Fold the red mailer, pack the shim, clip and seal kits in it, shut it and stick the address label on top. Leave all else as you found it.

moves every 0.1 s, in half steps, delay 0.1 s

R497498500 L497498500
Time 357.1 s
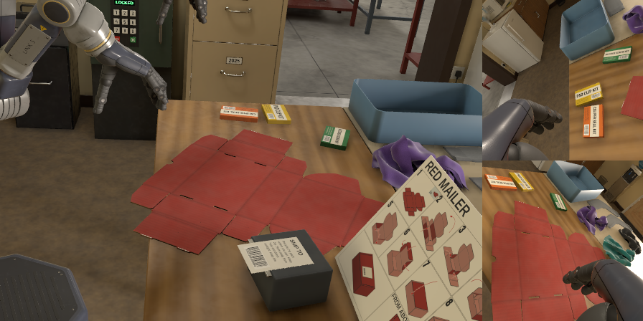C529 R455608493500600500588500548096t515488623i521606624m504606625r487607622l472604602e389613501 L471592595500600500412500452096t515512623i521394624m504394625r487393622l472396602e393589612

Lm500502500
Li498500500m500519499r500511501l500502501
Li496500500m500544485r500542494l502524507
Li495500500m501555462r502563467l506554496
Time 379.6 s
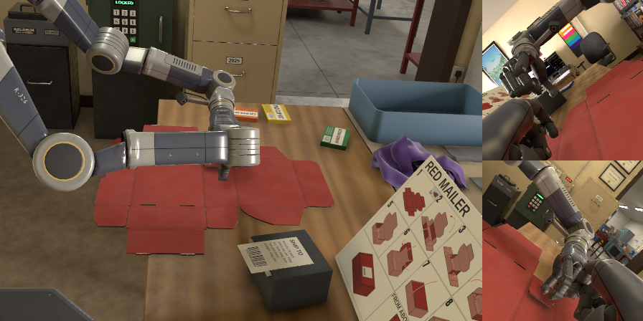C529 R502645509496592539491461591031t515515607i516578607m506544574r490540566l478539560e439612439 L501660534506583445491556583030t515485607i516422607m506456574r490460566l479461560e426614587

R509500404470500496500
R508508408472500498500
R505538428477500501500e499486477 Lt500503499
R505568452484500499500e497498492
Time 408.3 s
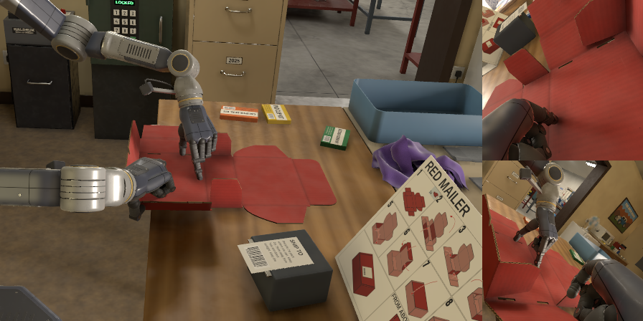C529 R470645473523588541542453578031t515515607i516578608m507544574r490541566l479539560e377628433 L485664538500600501458499591074t515513622i515393623m506456574r490460566l479461560e405609589

R493448574
R490460577
R492470572
R495482545t501500500 Li500496497
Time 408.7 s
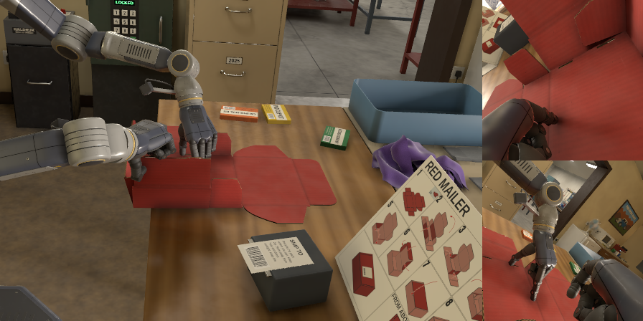C529 R468634488522588541542453578030t515516607i516578608m506544575r490541566l479539560e378629435 L485664538500600501458499591074t515513622i515393623m506456574r490460566l479461560e405609589

R499494516
hold
Lt504495501i500496498
Rm499499499
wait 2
R501504501m500499499
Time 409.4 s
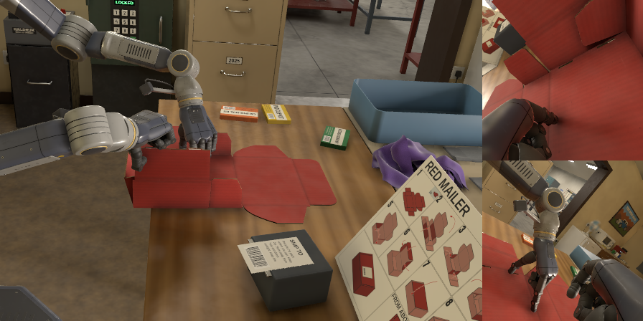C529 R468633492522588541542453578031t515515607i516578608m506544575r490541566l479539560e379629435 L485664538500600501458499591074t515513622i515393623m506456574r490460566l479461560e405609589

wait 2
Rt502500499
Rm501499499
R497500500t501497504i499504506
R483482492t502490514i499511517
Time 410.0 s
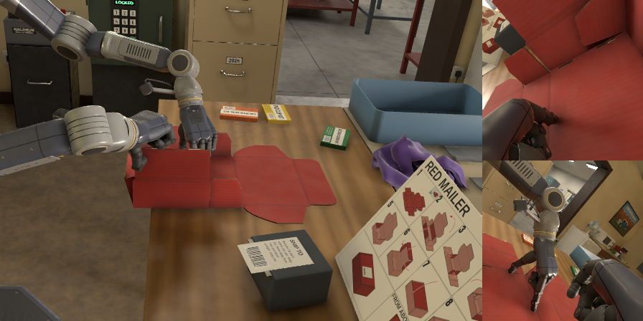C529 R468633492523588541542453578031t516515607i516578608m506544574r490541566l479539560e379629435 L485664538500600501458499591073t515513622i515393623m506456574r490460566l479461560e405609589

R469462484t501481517i499520516e484502493
R467448482t499475510i501518509m500500501
R474446486t501482502i501510501
R486460497t500492499i501506498
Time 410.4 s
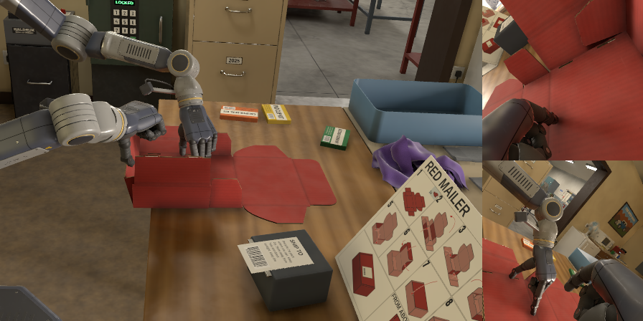C529 R462626490523588541542453578060t517496624i515599625m507543574r490541566l479539560e377629434 L485664538500600501458499591073t515513622i515392623m506456574r490460566l479461560e405609589

R496478507t499498500i500504499
R500492508 Le488518489
Le484524479
Li500496498e484526473
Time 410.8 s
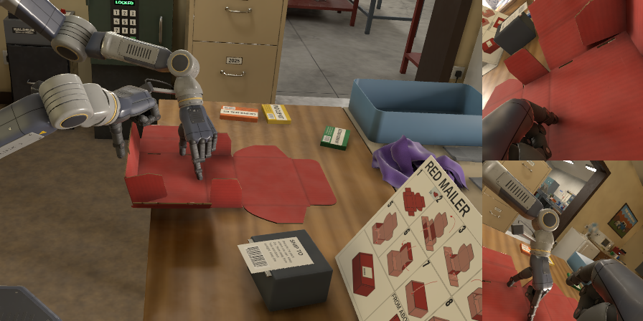C529 R461620490522588541542453578072t516487623i515606624m507543574r490541566l479539560e378628433 L485664538500600501458499591073t515513622i515392623m506456574r490460566l479461560e405610588

Le484524473
R502502504499500499500 L491522497e485522475
R513512527489492495500 L491492497499494501500e486518489
R527522550479482491500 L493454499499490501500
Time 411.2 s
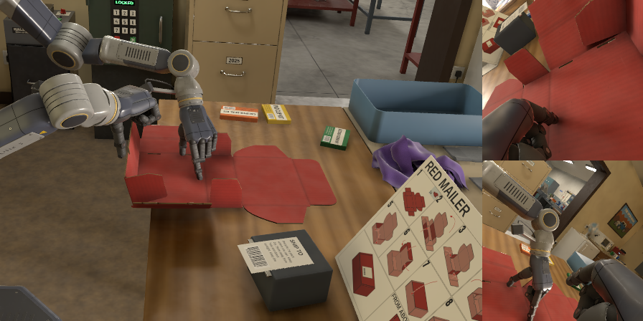C529 R461620490523588541542453578071t515488623i515606624m507543574r490541566l479539560e379628433 L485664538500600501458499591073t515513622i515392623m506456574r490460566l479461560e403613583

R533526564474478486500 L497420500499488499500t500500501
R530526567473476485500 L496406502499486499500t497503501i500501500
R528526566473476485500 L480414506500482500500
R528528566473478485500 L465428514500476500500t498502500i500501500
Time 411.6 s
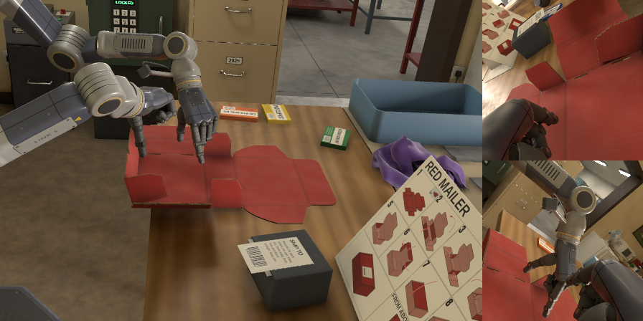C529 R468626502525593528525466591071t515488623i515606624m507543574r490541566l479539560e392622430 L484650537500600500450500587070t517510623i515393623m506456574r490460566l479461560e402614585

R530530567473478485500 L445458522500470500500
R531530566473476485500e571456524 L431484528500466500500
R528546557476478485500e556466528 L421498530500466500500
R522564546480482486500e536482532 L419500530500464500500
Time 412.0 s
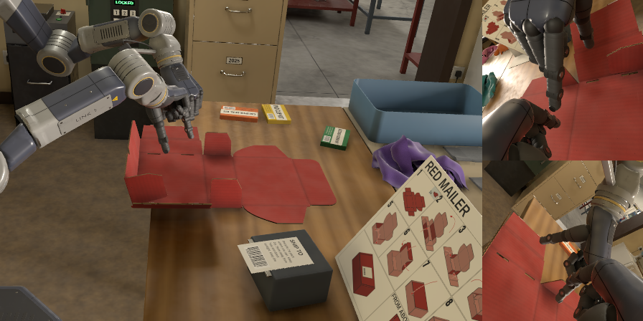C529 R475632516531594514505484599071t515488623i516606624m507543574r490541566l479539560e408614434 L473640542501600500433500574070t516512623i515399625m506456574r490460566l479461560e392620588

R511580529486488492500 L417502526500466503500i501494498
R500590508491494495500 L420502529501466501500
R497596500496496496500 L420502529501464501500
R496594499496496496500 L420500529501464501500i500497499
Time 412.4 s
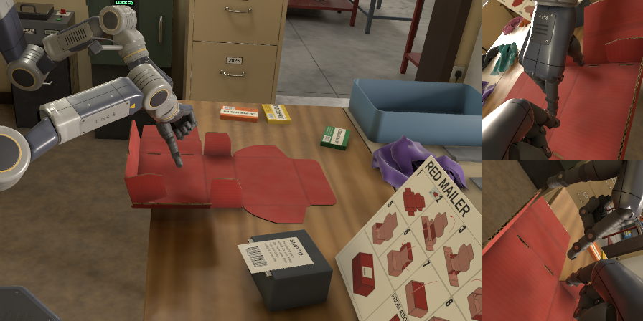C529 R479649523536593506495496600071t515488623i515605624m507543574r490541566l479539560e411613440 L456640549501600500415501553070t516512623i515398625m506456574r490460566l479461560e373630583

R497580497496496499500 L421500530501464501500i500497499
R499560499 L421502530501464501500
R499534499 L420504531501464501500
R498526496500500500500 L421506530501466501500
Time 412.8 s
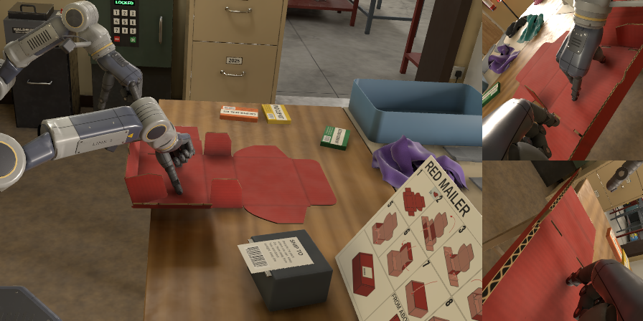C529 R479664523537593504492498600074t513485622i515605624m507543574r490541566l479539560e408617443 L439640555501600500404501527071t515512623i515396624m506456574r490460566l479461560e353635570

Rt504504502 L434520526500466503500
Rt505505502i503500500 L447538521500466503500e410466403
Rt506505502 L468562513501472501500e419462423
Rt507505502i504500500 L489580506501480501500e437470467
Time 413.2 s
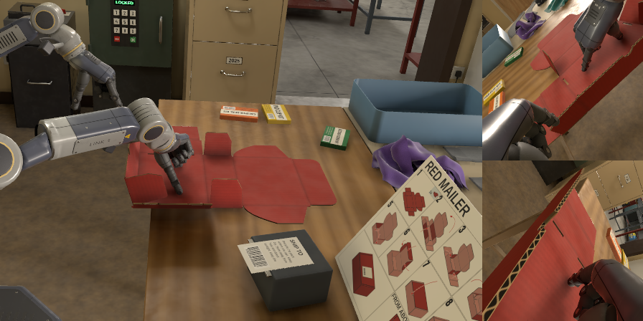C529 R478664523539592504492499600074t511485622i513606623m507543574r490541566l479539560e408617443 L424643561501600499400501500071t515512623i515395624m506456574r490460566l479461560e333631550

Rt507505502i504499501 L499580501501488501500e459480491
Rt508506503 L501564501501492501500e473488499
Ri504498502 L503538500e486494503
Rt508506502 L503514500
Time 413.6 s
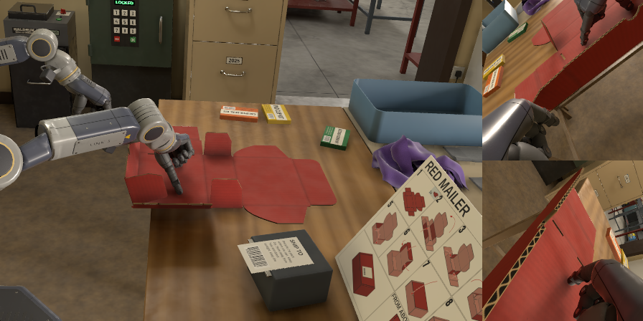C529 R478664523539592505492498600074t513486622i514607623m507543574r490541566l479539560e408617443 L422659562500600500401500489071t515512623i515395624m506456574r490460566l479461560e323626545

Ri504498501
Rt508508503i504498501
Rt509509503
Rt509510504
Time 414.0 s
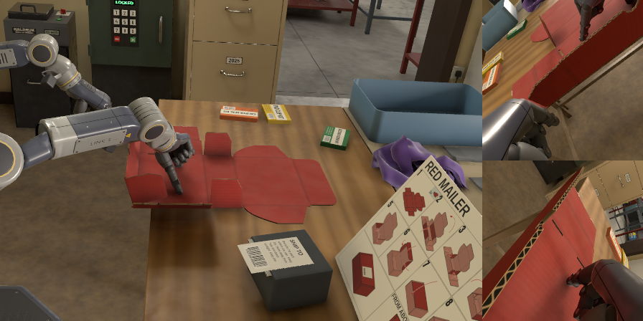C529 R479664523539592504493499600075t513484622i515605624m507543574r490541566l479539560e408617443 L422661562500600500401500489071t515512623i515395624m506456574r490460566l479461560e322626545

Ri504499501 L503500500
Rt509511504 L506502500
Rt509512504 L507502501
hold
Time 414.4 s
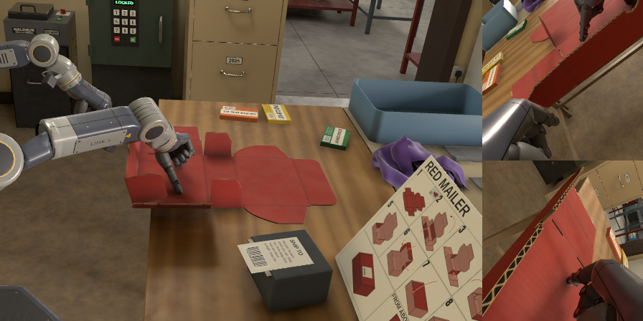C529 R479664523539592504492499600074t514486622i515606623m507543574r490541566l479539560e408617443 L422661562500600500401500489071t515512623i515395624m506456574r490460566l479461560e322626545

Rt510511503i504497501
Rt510512503
L507502498t500495501i500505501
R497528497i503496502 L532504498t500488501i500512501
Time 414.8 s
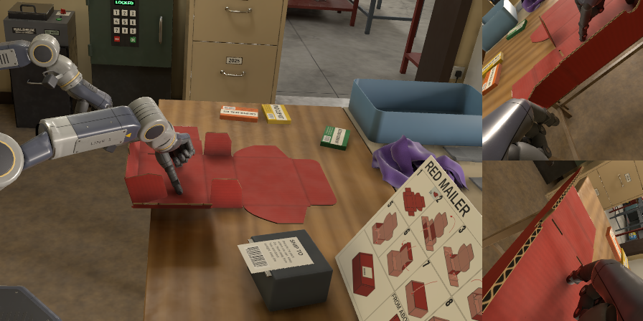C529 R479664522539592504493499600074t514486622i516608623m507543574r490541566l479539560e408617443 L423661562500600500401500489071t515512623i515396624m506456574r490460566l479461560e323626546

R496530499t510513504i503495502 L554506499t500487501i500512501
R496530499502500504500t510513504i503494502 L552504506503498500500t500488498i500508499
Rt510514504 L544502509506498500500t500489492i500509489
Ri503494502 L544498509507500501500t500487484i500511484
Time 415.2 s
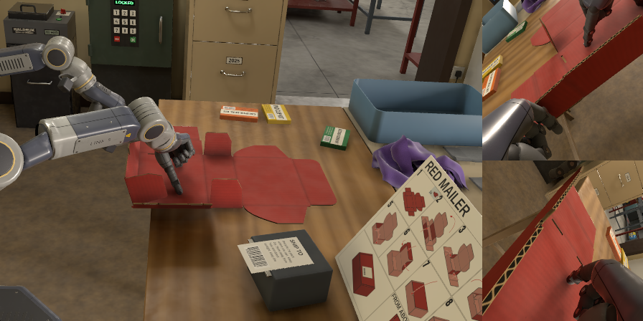C529 R479664522539592504493499600074t514486622i516608623m507543574r490541566l479539560e408617443 L432661562500600501401500488048t516496623i515410625m506456574r490460566l479461560e331631552

Rt511514504i503493502 L545494505507500501500t500490485i501510484
Ri502491503 L548486493507500501500t500489490i501509491
Rt511515504i502490503 L549480483507500501500t501489496i502509497
Ri503488504 L546476475506500500500t501490498i501511499
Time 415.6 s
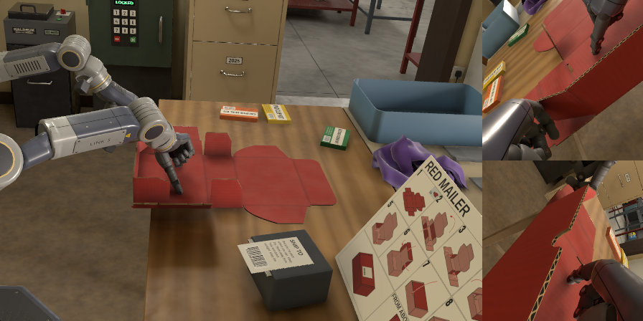C529 R479664523539592504493499600074t514486622i515607623m507543574r490541566l479539560e408617443 L442659562499600507401500488026t516482607i516426608m506456574r490460566l479461560e342634561

Rt512516504i503486504 L542478468506500500500t501491499i501512500
Ri503484504 L533486465507502501500t501494500i501511500
Rt512517504i503484504 L526492464507502501500t501496500i501505500
L520498464t500495500i500504500
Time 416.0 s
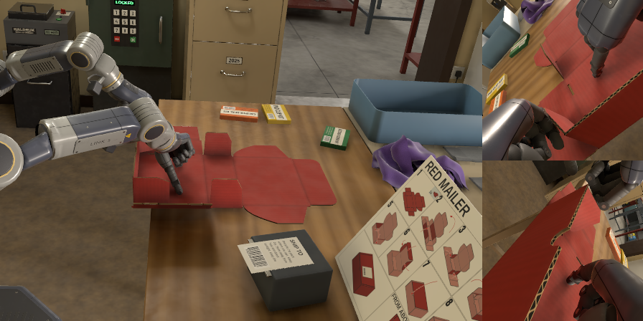C529 R479664523539592504492499600075t514485622i515606623m507543574r490541566l479539560e408617443 L450655556499599512401500488008t517471607i518440608m506456574r490460566l479461560e356635571

Rt511519505 L519500468503500500500t500493500i500502500
L514500474t500499499i501506498m500500499r500500499l500500499
Rt511520505 L511500474t501493495i502512493m500500497r500500497l501500497
Rt511521505 L508502477t501491494i503515492
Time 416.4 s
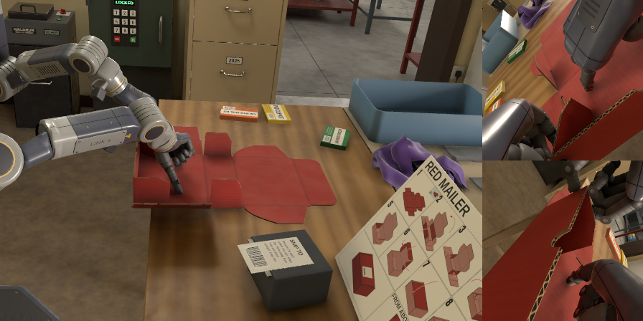C529 R479664523539592504492499600074t514485622i515606623m507543574r490541566l479539560e408617443 L453655550499599514401500488002t517467606i518443608m506457573r490460566l478461559e363634574

L507500479i502511494m500500497r500500497l501499497
Rt511522505 L507500479t503491496i501506499m500500497r500500497l501500497
L504500476t504494496i500502500l500500498
Rt510522505i502485504 L501502473t504496497i499501500m500500497r500500497l500500498
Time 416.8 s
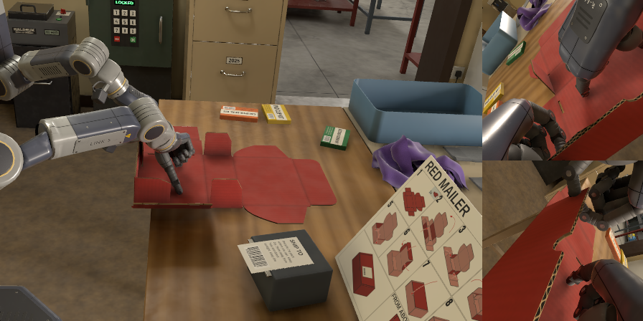C529 R479664523539592504492499600074t514485622i515606623m507543574r490541566l479539560e408617443 L454655547499599514401500487000t516466606i521449607m506456570r490460561l479461555e367633575

Rt510523505 L502502477t502499498i499501499m500500497r500500497l500500498
L502502480t501501499m500500497l500499498
R497530497499500504500 L501502482t501502500i500501499r500499499
L498502484m500500501r499498500l500499501
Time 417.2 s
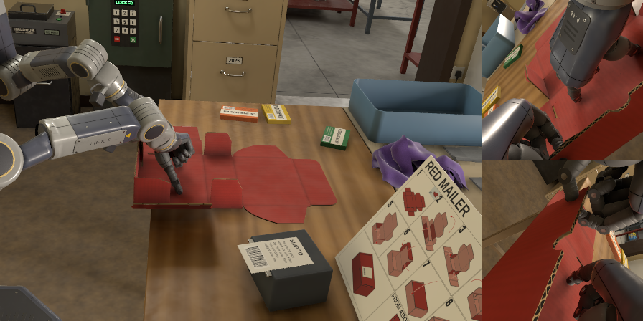C529 R479664523539592504492499600073t514486622i515607623m507543574r490541566l479539560e408617443 L454655543499599514401501488000t518466605i519447608m506456566r490460558l479460553e368633575

L497502489t501501501m500500502r500499502l500500502
Rt510521505i503485504 L498502490i500501500m500500503r500500503l500500503
L498502490t500501500m500500503r500500503l501501503
Rt510520504 L498502493m500500503r500500503
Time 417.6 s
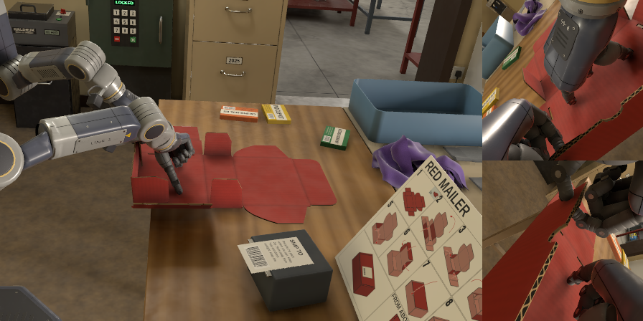C529 R479664523539592504492499600073t514487623i515607623m507543574r490541566l479539560e408617443 L453655541499599514401501488002t518468606i519446608m506456568r490459561l478460555e369633574

L498502496m500500503l500501502
L498500496i500501499
Ri504485504 Lm500500502r500501501l500500501
Rt509519504 L503502497
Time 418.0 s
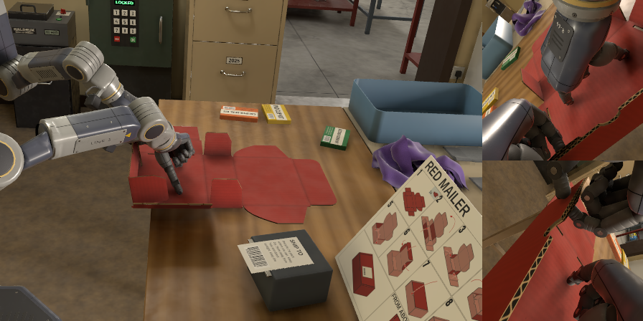C529 R479664523539592504492499600073t514486622i515607623m507543574r490541566l479539560e408617443 L452655540499599514401500488003t518469606i519446608m506456571r490459563l478461557e369633574

Rt509518504 Lr500500501
Rt509517504 Lt500498499i500502499
Rt509516504 Lm500500498r500499499l500500499
Rt509514504 Lr500500498l500500498
Rt509513503 Lm500500498
R498530496t508514503 Lt501500500
